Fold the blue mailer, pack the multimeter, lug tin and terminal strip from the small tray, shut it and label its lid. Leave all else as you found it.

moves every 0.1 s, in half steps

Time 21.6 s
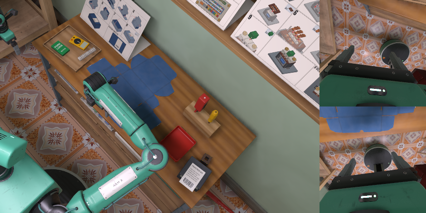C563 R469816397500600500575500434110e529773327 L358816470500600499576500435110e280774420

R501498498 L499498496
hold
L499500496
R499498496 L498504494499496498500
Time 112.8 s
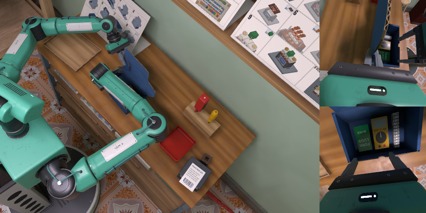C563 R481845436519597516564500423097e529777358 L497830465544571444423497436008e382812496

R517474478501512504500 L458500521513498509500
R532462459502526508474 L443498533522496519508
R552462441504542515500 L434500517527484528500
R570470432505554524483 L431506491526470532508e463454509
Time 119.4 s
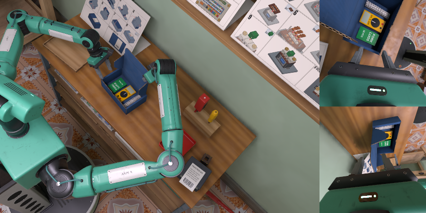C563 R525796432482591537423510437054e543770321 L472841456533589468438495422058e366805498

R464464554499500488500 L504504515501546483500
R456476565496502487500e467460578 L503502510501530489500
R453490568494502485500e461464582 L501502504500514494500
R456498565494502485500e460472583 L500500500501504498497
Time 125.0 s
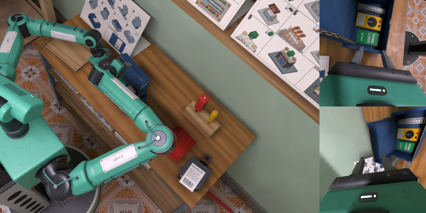C563 R499798439550564558451576458052e532754339 L474846457533586461424499435055e366810498

R529468521474514512500
R515482510487508506500
R507492502495504504500
hold
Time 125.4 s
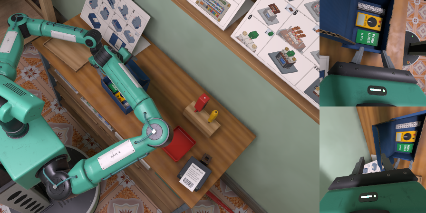C563 R505792443549577541441564451052e529751343 L474846457533586461424499435055e366810498

hold
hold
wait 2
R502502501
hold
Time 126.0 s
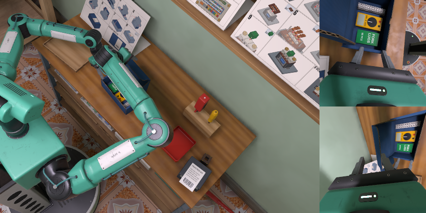C563 R505792443549577541441564451052e529751343 L474846457533586461424499435055e366810498

hold
hold
R527510521494500508500
R552524541486500517500
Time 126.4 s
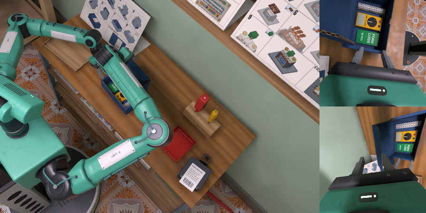C563 R507793445547579540439562450052e529752344 L474846457533586461424499434054e366810498

R549542540483500520500
R527552521483500520500
R496548493487500514500
R471538473494500508500
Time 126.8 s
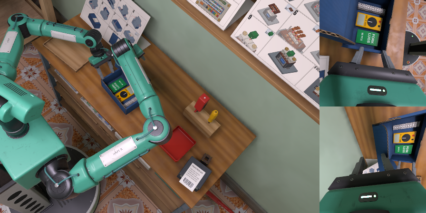C563 R513803450536589530432546443052e530760349 L474846457533586461424499435055e366810498

R458532462497500505500e507504490
R455530461497500505500
R457530460497500503500
R458534462497500503497
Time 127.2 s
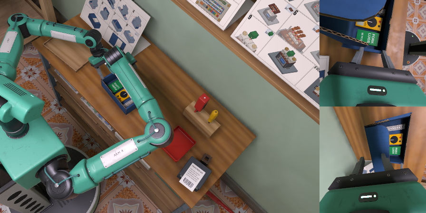C563 R503809442533590528431543442052e531760347 L474846457533586461424499435055e366810498

R463542467
R469548472500500500496
R475554478500500500500
R480556483498500501497
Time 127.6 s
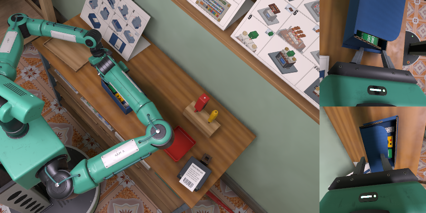C563 R496819436533590527430543442047e533764347 L474846457533586461424499435055e366810498

R488558489500500500500
R494556493502500499497
R499552496
R501550498500500500504
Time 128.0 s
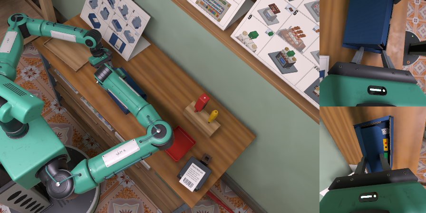C563 R494831435533590528430543443042e534770348 L474846457533586461424499435055e366810498

R499550496497500503500
R496546495492500509506
R496536495487500514500
R494526493485500519500
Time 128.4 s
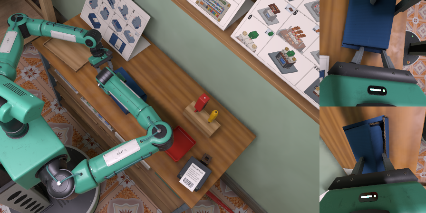C563 R493840434528593523428536440054e534775349 L474846457533586461424499435055e366810498

R486518487483500522500e502516501
R480516481483500522505
R477516480486500517500
R480518483489500514506
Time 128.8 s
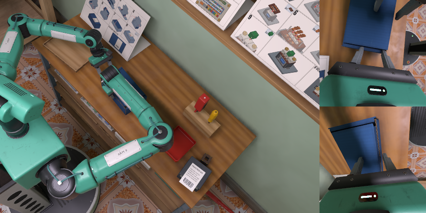C563 R490844431515598512424519438060e535778349 L474846457533586461424499435055e366810498

R483522486491500511500
R490522488493500510500
R494516493
R499508496497500503500
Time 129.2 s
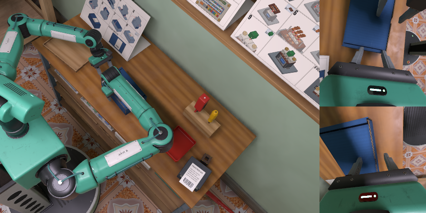C563 R487847429509599508423512437067e535781350 L474846457533586461424499435055e366810498

hold
hold
R506474486506498492494 L498486501
R514444471514498485491 L495460506504500499497
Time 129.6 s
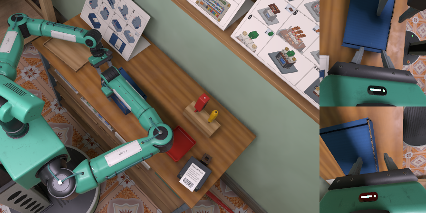C563 R487847429510599508424513437066e536780349 L474846457533586461424499435055e366810498

R532438445519500486500 L501450504
R550458421518498491500 L507462502502500499495
R564478406515496496500 L517478501
R570486398515496500496e535506348 L521488502500500500495e521490500
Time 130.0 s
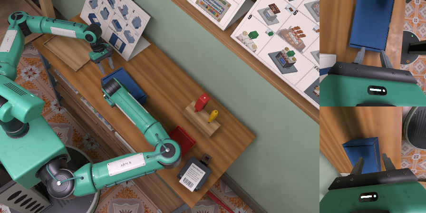C563 R498836413519596523427529438058e543775327 L475838459533586462424500435047e368807498

R570490396515496500500e525512336 L519492501
R569490394515496500500e510520328 L518490503502500499495
R569490394514496498500 L517490501
R570488396514496498495 L519490501500500500495
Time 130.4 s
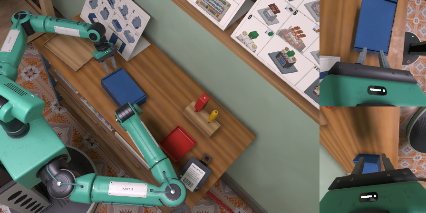C563 R513834391518592534429536440054e545779290 L479836460533587462424501435037e372805498

R570490396515496500500 L520490503
R570490396515496500500 L518492503500500500495
R568490397514496498500 L518492503
R568490399514496498496 L518490503500500500496
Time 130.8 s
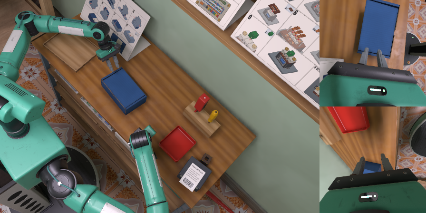C563 R526832371518588543431543441049e533788253 L483835460533587462424500435027e376805498

R570490398516494497500 L518490505
R572494398515494496500 L516492504500500500497
R570498398519490492500 L512494505
R570502403520488490500e395530418 L508496506
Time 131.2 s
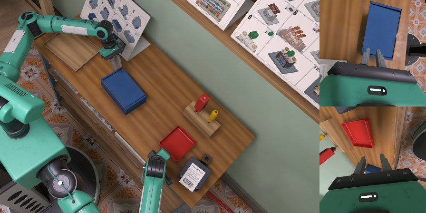C563 R541831349517582554435551444045e510795226 L487833461532587462424500435020e380804497

R571508402523486485500e402534435 L506498507
R572512404524482483496e412534449 L504498507502498499496
R571516402525482480500 L502500508
R570514403525482478500 L502498508499500498500
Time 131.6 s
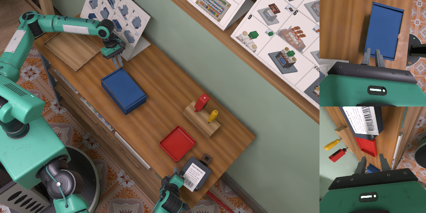C563 R557833328518569570448567447041e490802214 L489832463533587463425501434016e381804497

R565514410523482479500e463536488 L500500506
R557512423522484481500e478542496 L500500506500500500500
R537508448515488487500
R518502470507494494500 L499498502
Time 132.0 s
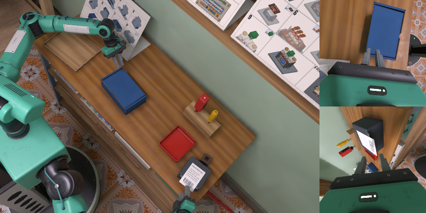C563 R571837308516553583465582455041e484810212 L490833464533587463424500434016e381804497

R505498488501498498500
hold
R498498501499500498500
hold
hold
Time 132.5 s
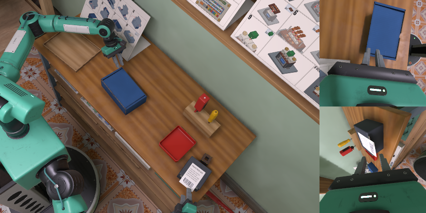C563 R572837307516552584466583456041e484810212 L490833464533587463425501434016e381804497

hold
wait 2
R494496502 L496498501
L495498504
R494496502
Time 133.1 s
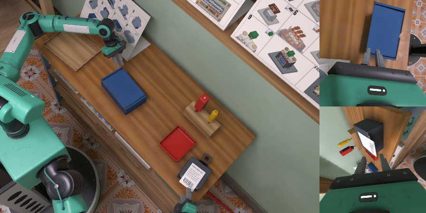C563 R571837307516552584466583455041e483810212 L489833464533587463424501434016e381804497

hold
hold
hold
R503512518502500499500
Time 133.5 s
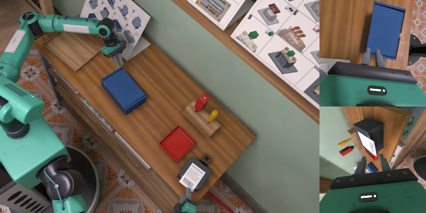C563 R571837307517552584466583456041e483810212 L489833464533587463425501434016e381804497

R506524536503500497500
R510526541503500497500
R510522535503500497500
R510516526
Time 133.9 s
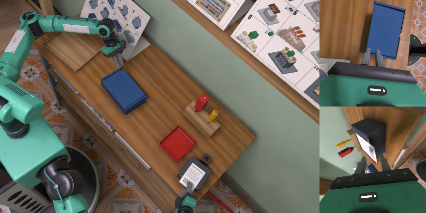C563 R574843316517549585468585458041e489809214 L489833465533587463424500434016e381804497

R510510520500500500475
R509500516500500500500
R507490510
R502490506
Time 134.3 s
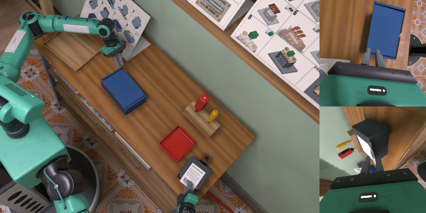C563 R576843319517549585468585458016e493808216 L489833464533587463424501434016e381804497

R499494502
hold
R498496499500500500484
hold
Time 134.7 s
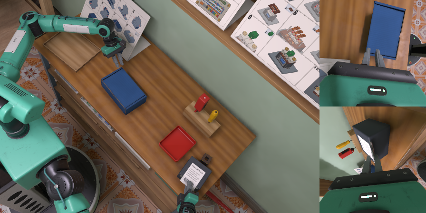C563 R576843319517549585468585458011e493807216 L489833464533587463425501434016e381804497

hold
hold
hold
hold
R495478497496500501500
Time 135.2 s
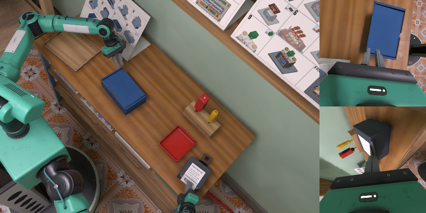C563 R576842319517549586468585458000e493807216 L489833465533587463425501434016e381804497

R494454495495500504500
R492434494492500507500e504492501
R494428500490500507500e514490506
R490428515488500510500e524482510
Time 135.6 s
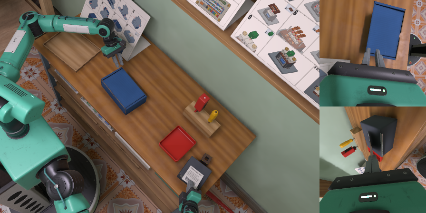C563 R576830318516554583465581454000e494806216 L489832464533587463424501434016e381804497

R480438533486502510500e529480512
R462458557490502507500
R449476575493504504500
R442490586495504504500
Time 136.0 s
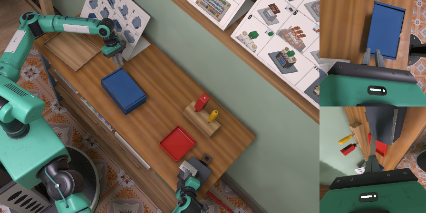C563 R571821327514561578459576448000e499802219 L489833465533587463425500434016e381804497

R438492589497506503500
R438494589497506505500
R438492589497504505500
R438494589499504502500
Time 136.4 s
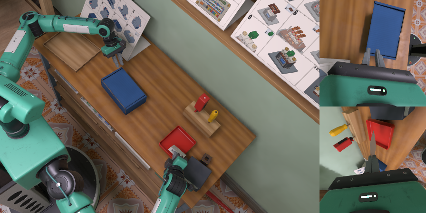C563 R557820348515564575454572448000e508797224 L489833464533587463425501434016e381804497

R438494589498504501500
R438496589498506501500
R438496589499506502500e563472565
R436498587501504502500e562464571
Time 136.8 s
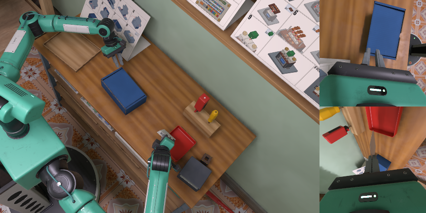C563 R545820368518565574452571449000e521792236 L489833465533587463425501434016e381804497

R438498587500504500500
R438498587500506500500 L498500499
R438498587501506502500
R438498587500506500500
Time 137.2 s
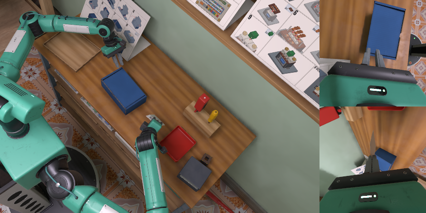C563 R532819387520566573449571450000e534784255 L489833464533587463424501434016e381804497

R438498587500506500500e552468620
R438498587500506500500e543468627
R438500587501504498500e536476629
R437502585505504496500e525488634
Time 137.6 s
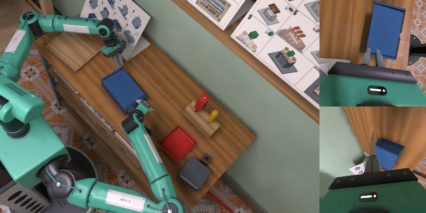C563 R519820406524565572448571453000e544778282 L489833465533587463425501434016e381804497

R437504585507506494500e517492637
R437504585506506492500e509498639
R437504583506506492500e500500635
R441504576506504492500e489502626
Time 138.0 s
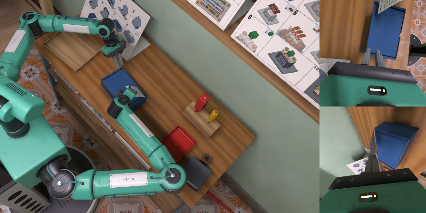C563 R508821423529562573449575457000e545777312 L489833465533587463425501434016e381804497

R449504567507504494500e485504606
R465502546505502496500
R481500522503502497500
R493498506
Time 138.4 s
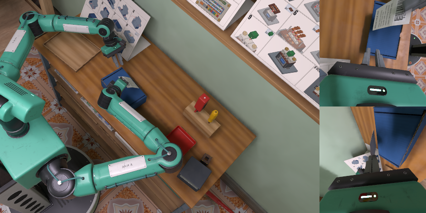C563 R498822436534558575451578461000e543777328 L489833465533587463424500434016e381804497

hold
R499498498
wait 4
R501500496
hold
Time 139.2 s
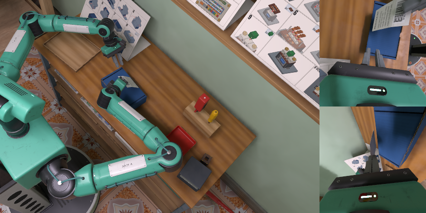C563 R498822436534557575451579462000e543777329 L489833465533587463425501434016e381804497

R501498496
hold
hold
R502510499 L505500488500504500494
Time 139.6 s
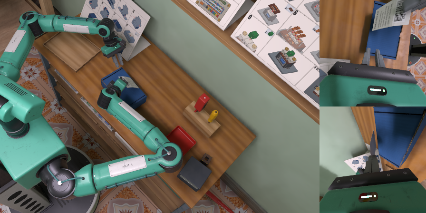C563 R498822436534557575451579462000e543777328 L489833465533587463425501434016e381804497

R504524501 L514502475
R496534493 L525506464503504503505
R483538484 L533508455508502506500
R477538480 L535510450510500507500e559488487
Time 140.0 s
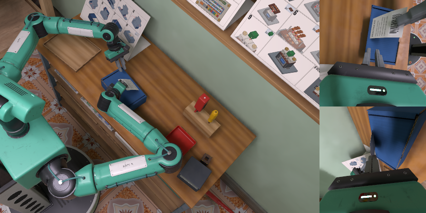C563 R498827435534557575451579462000e543782329 L493834459531588463423500437014e388804496

R480534483 L535512450510500507500e560488485
R483532486 L534512451510500507500e561490482
R488534489 L532516451510500507500e559492481
R489536491e500522506 L532522453509500508500
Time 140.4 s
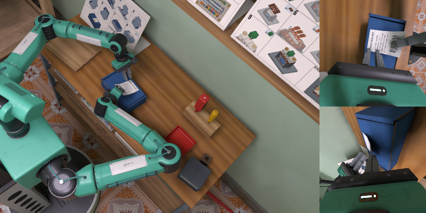C563 R494836432534557575452579462000e543788331 L501838448525592471423501437014e401802492

R491534492 L529526456508498506500
R494522495 L516526470
L503522489
L499520496
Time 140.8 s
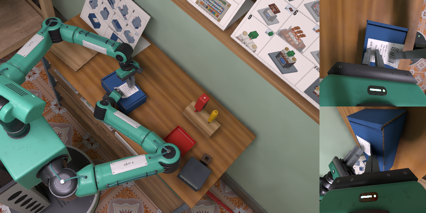C563 R493842431534557575451579462000e543791332 L506844442522594474423500436014e407803489

L499518498
L499512498
hold
hold
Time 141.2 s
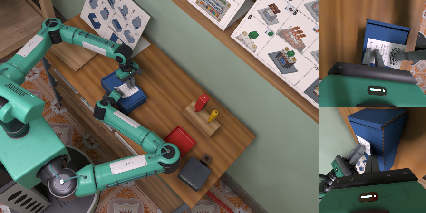C563 R493841431534557575452579462000e543791332 L506845441523594474423501436014e407804489

R494492495500498500512
R491482490499498502516
R478472475489500512500 L499504496
R479464462481500522508 L497498497
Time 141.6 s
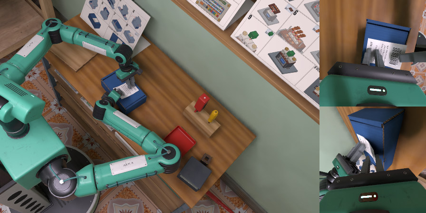C563 R491838429531561573449576459016e543788331 L506845441523594474423501436014e407804489

R498460444477500528500 L491484492
R525458428477500530510e513452400 L483470484500502500506
R545458420477500530500 L469472472
R558462421477500528511 L456488463500500500509
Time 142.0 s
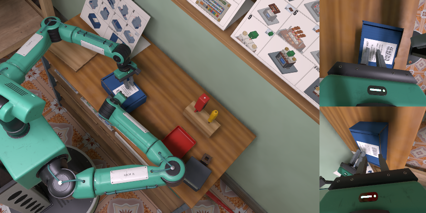C563 R493831417519575563436559450034e546778312 L503842439522594474423501437020e406802490

R564468427477500528500 L456506465
R566472435479500527510 L465516473
R567476437482500524500 L478524483
R560482443485500519500 L490526493
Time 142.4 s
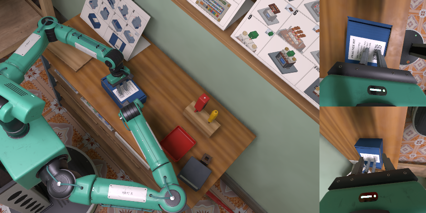C563 R507825402502586551427536442055e545778288 L495844433522594474423501436024e402804491

R537490464491500511500 L497518497
L498506501
hold
hold
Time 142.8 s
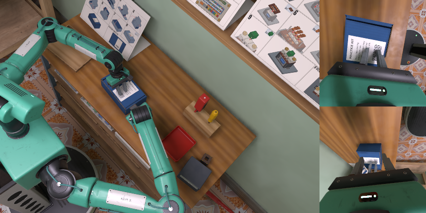C563 R514823396496589546425528440055e544780283 L495846432523594474423501436024e402805491

hold
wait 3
R497498503
hold
hold
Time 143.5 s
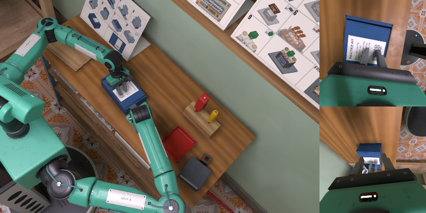C563 R513823396496589546425528440055e544779283 L495846432523594474423501436024e402805491

hold
L483468513501500502513e486476508
Re499492502 L469434528500500500520
L452426543503500497500
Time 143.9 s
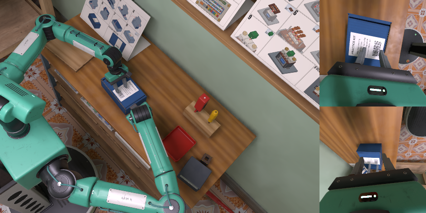C563 R514823396496589546425527440055e544779283 L493842434522594474423501436040e398801493

R496496499 L435444550505500494504
L425460557506500492500
L422470562508500491504
L420474563508500491500
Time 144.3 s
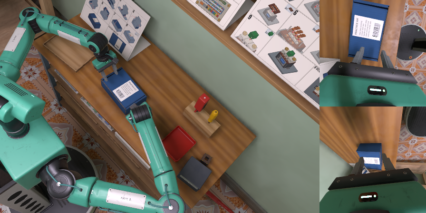C563 R513823396496589546425528440055e544778283 L479831446527594478423507436052e380797498

L420474563508500491503
L425476557508500491500e401490502
L435478550507500494500e414488498
L456484534503500497500
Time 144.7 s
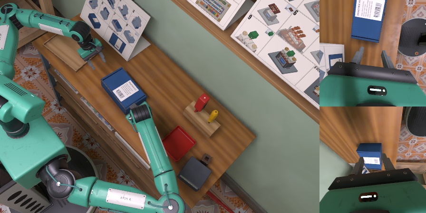C563 R513823396496589546425528440055e544778283 L462825460534593484424517437055e358795499

L476492517501500498500
L491496505
L496498501
hold
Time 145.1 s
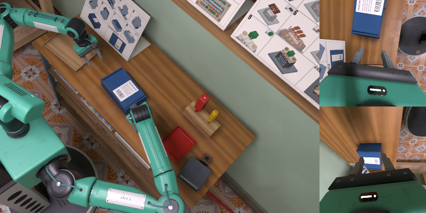C563 R513823396496589546425528440055e544778283 L459824463535592484424518437055e353795498

hold
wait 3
L501498496
hold
hold
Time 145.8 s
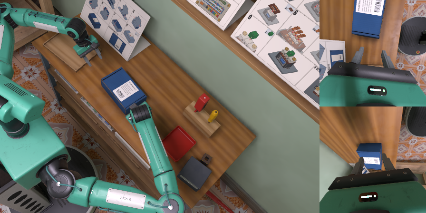C563 R513823396496589546425528440055e544778283 L459824462535592484424518437055e354795498

hold
hold
hold
hold
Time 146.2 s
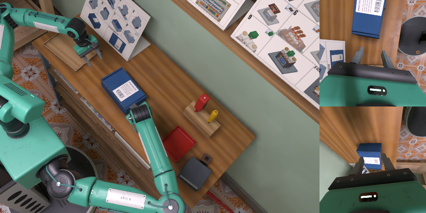C563 R513823396496589546425528440055e544778283 L459824462535592484424518437055e354795498

hold
hold
hold
